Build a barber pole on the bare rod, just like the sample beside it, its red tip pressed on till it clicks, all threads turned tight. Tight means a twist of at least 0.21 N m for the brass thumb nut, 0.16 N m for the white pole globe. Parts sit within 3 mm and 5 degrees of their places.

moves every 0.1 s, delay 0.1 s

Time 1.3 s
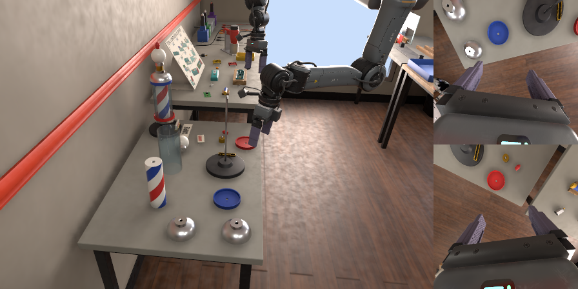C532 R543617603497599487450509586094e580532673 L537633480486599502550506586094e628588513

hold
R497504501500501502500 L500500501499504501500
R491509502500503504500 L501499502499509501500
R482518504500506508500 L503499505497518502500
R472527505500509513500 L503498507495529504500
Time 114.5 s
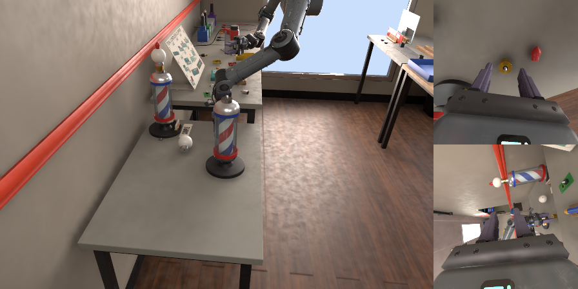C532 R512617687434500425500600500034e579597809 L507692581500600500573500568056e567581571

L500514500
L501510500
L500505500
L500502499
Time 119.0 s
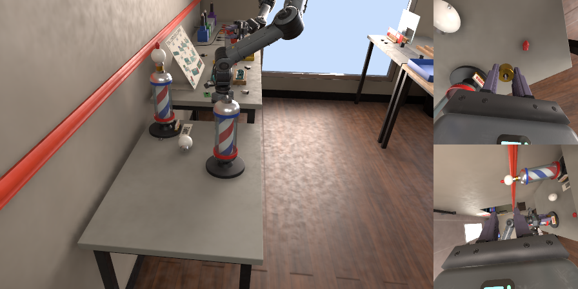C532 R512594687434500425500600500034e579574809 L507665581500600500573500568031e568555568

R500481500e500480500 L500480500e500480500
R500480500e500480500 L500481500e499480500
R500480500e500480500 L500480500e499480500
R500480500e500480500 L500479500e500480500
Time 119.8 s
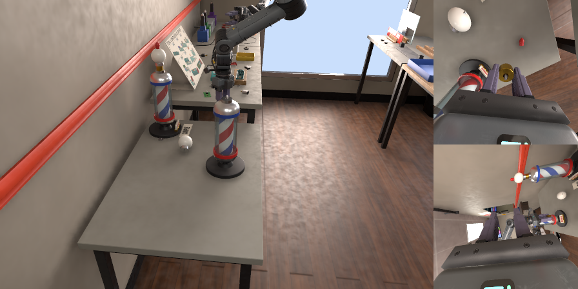C532 R512576687434500425500600500034e579556810 L507647581500600500573500568031e569537568

R500481500e501480499 L500481500e499480501
R500484500e501481499 L499483500e499482502
R500489499e500486499 L500489500e499487502
R500495500e500493499 L500495500e500494501
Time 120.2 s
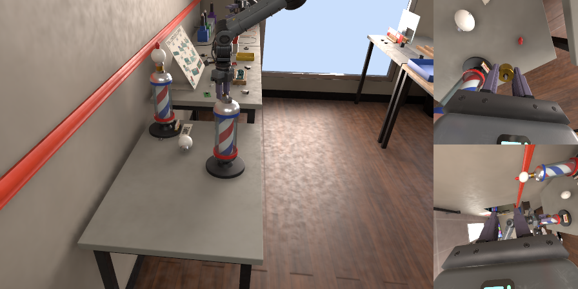C532 R512568687434500425500600500034e579548809 L507640581500600500573500568031e568529569

R500499500
hold
L500498500
hold
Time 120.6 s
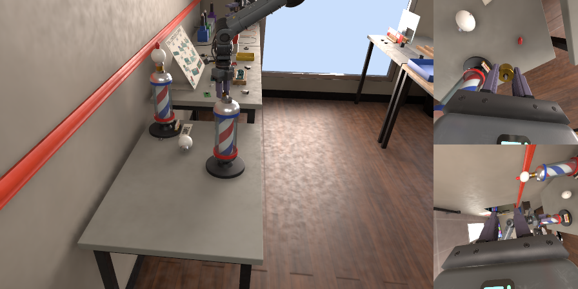C532 R512568687434500425500600500034e579548809 L507639581500600500573500568031e568529569

hold
L500498499500496500500
L500495497500490500500
L500490494500480500500
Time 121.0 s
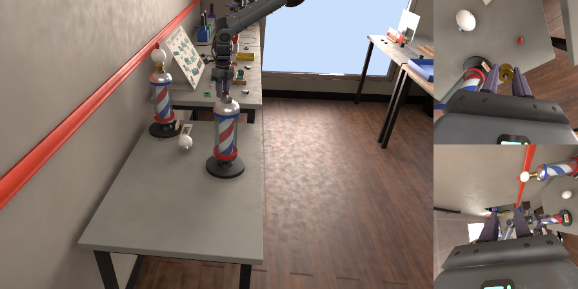C532 R512568687434500425500600500034e579547809 L507638581500600500570500571031e569529569

L500486492500470500500
L500484490500464500500
L500484489500462500500
L500484490500462499500
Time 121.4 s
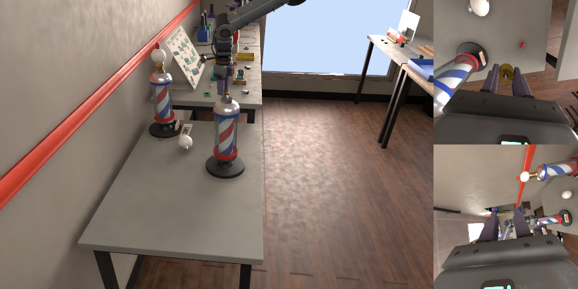C532 R512568687434500425500600500034e579547809 L507632577500600500530500595031e571527567

L500485490500462499500
L499485489500462500500e507500498
L500485488500461500500
L501484488500460500500
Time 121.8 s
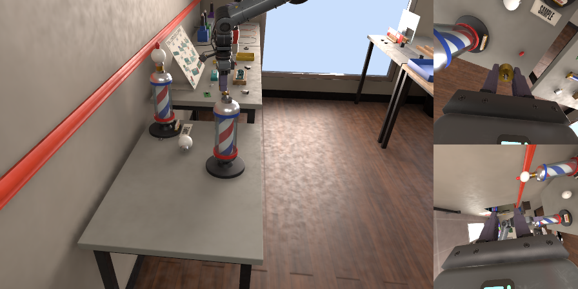C532 R512568687434500425500600500034e579548809 L507626572500600500472500596031e574526566

L501483486500460500500
L501484485500460500500
L501485485500460500500e502491495
L501485486500460500500e500486492
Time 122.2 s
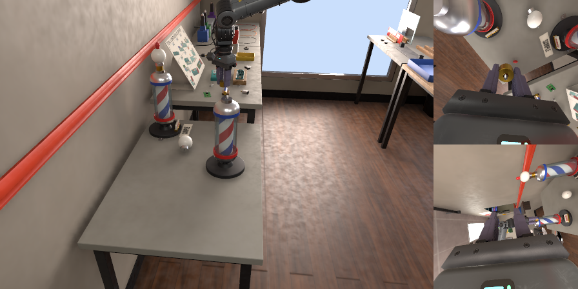C532 R512568687434500425500600500034e579547809 L508619566500600501422499562031e576523564

L501485485500460500500e500485492
L501487485500459499500e499484492
L501487486500459499500e499487494
L501488486500460500500e500487494
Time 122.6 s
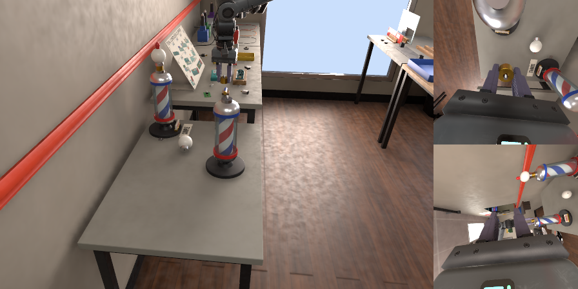C532 R512568687434500425500600500034e579548809 L508613560500600500400500504031e576517560

L501489486500461500500e501488495
L501489484500462500500e501489495
L502489484500461500500e501488495
L502490483500460500500e501490496
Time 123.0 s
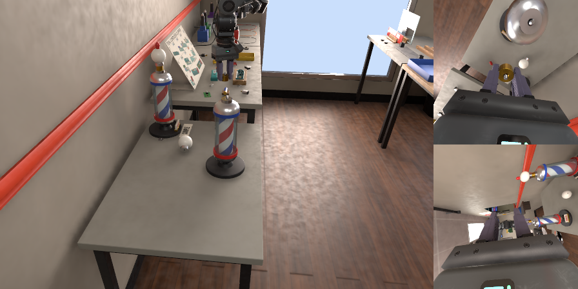C532 R512568687434500425500600500034e579547809 L509608553500600500415500447031e577512558

L502491483500460500500e500489496
L502492483500460500500e499492497
L502493482500460500500e500495498
L502495483500461500500e498494498
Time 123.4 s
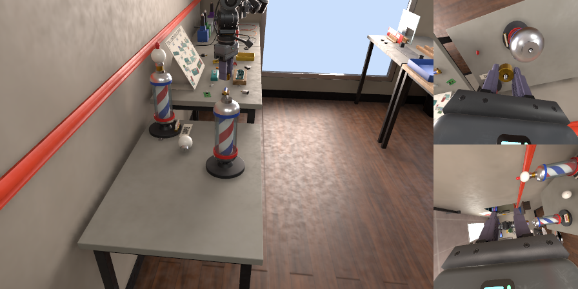C532 R512567687434500425500600500034e579548809 L509604546499600500462500408031e577508557

L502496483500461500500e498497499
L501497483500461500500
R500500500 L502500485500461500500e497502501
L501503485500461500500e496501501
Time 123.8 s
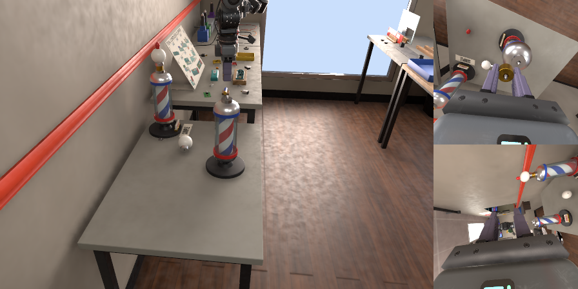C532 R512568687434500425500600500034e579547809 L510603538499600500521500402031e576508557

L501505485500461500500
L501507488500463500500
L500509490499465500500
L499511493500467500500
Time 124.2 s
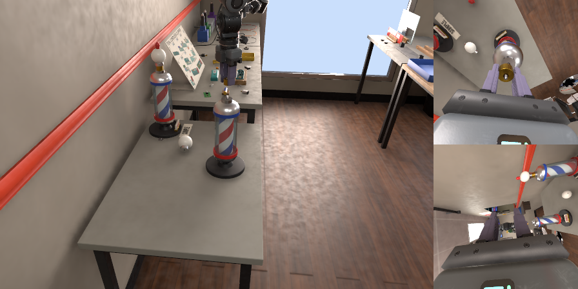C532 R512567687434500425500600500034e579548809 L511606532499600500571500430031e574512559

L500512495500471500500
L500510497500477500500
L499507498500484500500
L499504499500491500500
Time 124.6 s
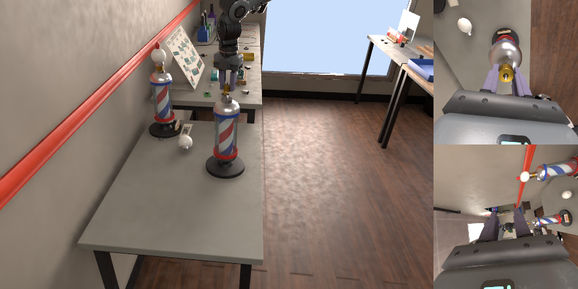C532 R512567687434500425500600500034e579548809 L511611530500600500593500464031e572517561

L499502500500496500500
hold
L500499500
hold
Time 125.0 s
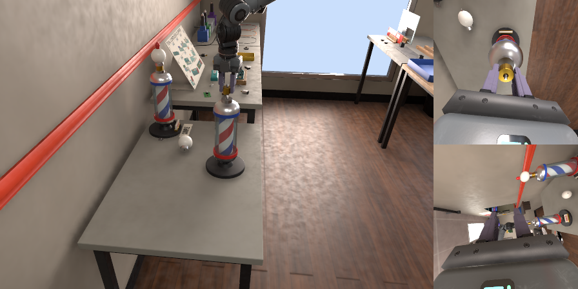C532 R512567687434500425500600500034e579548809 L511612530500600500595500470031e572517561

hold
L500503499500499500500
L499506499
L499506500
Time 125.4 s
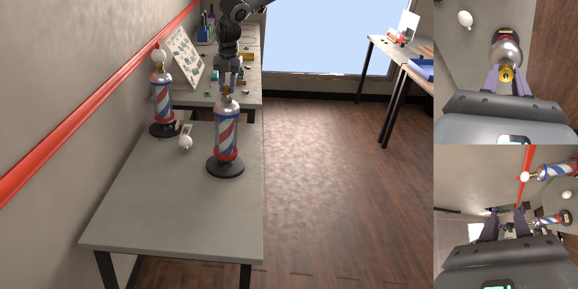C532 R512567687434500425500600500034e579548809 L511612530500600500596500471031e571518562

L500505500
L500505500
L500506500
L500505500
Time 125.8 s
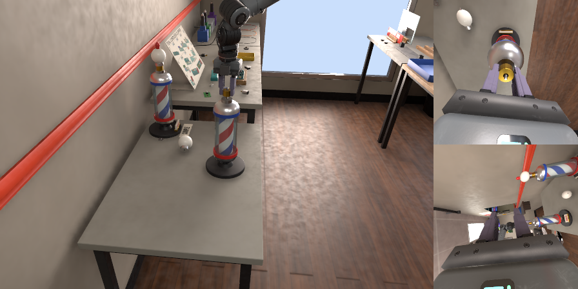C532 R512567687434500425500600500034e579548809 L510615530500600500596500471031e570519563

L500504500
hold
hold
L501500500
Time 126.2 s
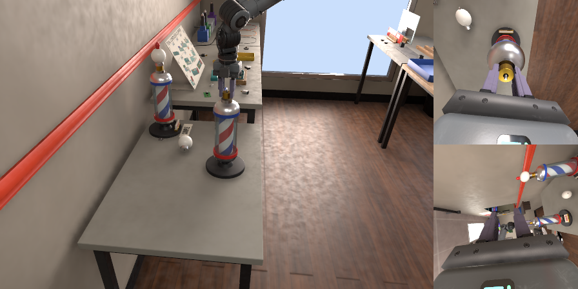C532 R512567687434500425500600500034e579548809 L510617530500600500596500470031e569520563

hold
L501500500500500500512
hold
hold
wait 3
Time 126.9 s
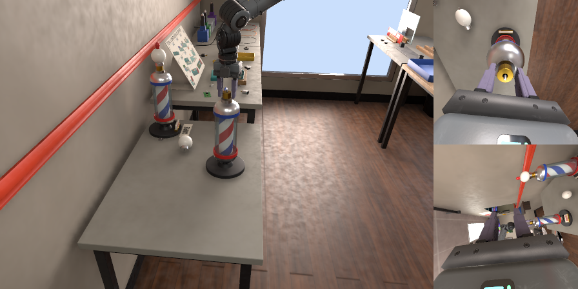C532 R512567687434500425500600500034e579548809 L511617530500600500596500470043e570520563

L499500500500498500500
L500500500500486500500
L500500500500474500484
L501501500500468499500
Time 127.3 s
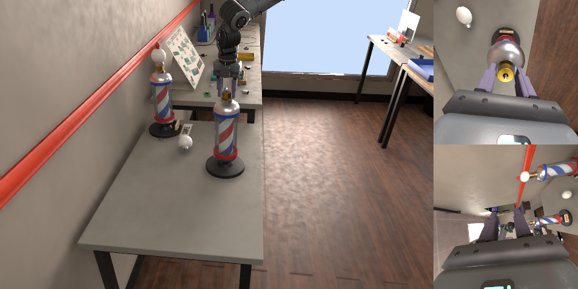C532 R512567687434500425500600500034e579548809 L510616530500600500599500485043e570521564

L500500500500473500500
L499500500500504500500
L500500500500536500500
L500500500500550500500
